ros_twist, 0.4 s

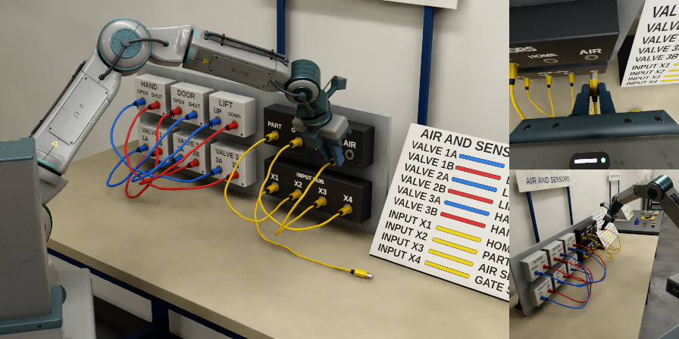R 227 -660 209, 30 -41 -86, -79 -61 1, 14. Base. Camera -1398 -140 847, 91 -19 -36, -21 -98 -1

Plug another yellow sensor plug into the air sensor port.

twist: {linear: {x: 0.027, y: -0.034, z: -0.003}, angular: {x: 0.00, y: 0.00, z: 0.00}}
gripper: {position: 0.000}
cmd_vel: {linear: {x: 0.000, y: 0.000}, angular: {z: 0.000}}
